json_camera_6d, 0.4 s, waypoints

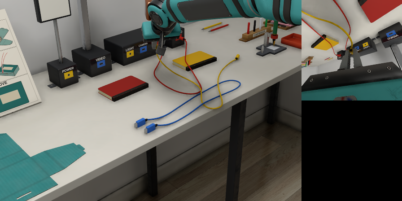R 21 -181 1323, -10 31 94, -98 12 -15, 11. Camera 600, -3 -88 -48
{"arm": {"position": [0.021, -0.181, 1.323], "rotation": [0.164, 0.942, -0.294, -0.981, 0.124, -0.148], "gripper": 0.011}}

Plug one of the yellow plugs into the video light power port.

{"arm": {"position": [-0.121, -0.120, 1.258], "rotation": [0.389, 0.893, -0.225, -0.864, 0.269, -0.425], "gripper": 0.000}}
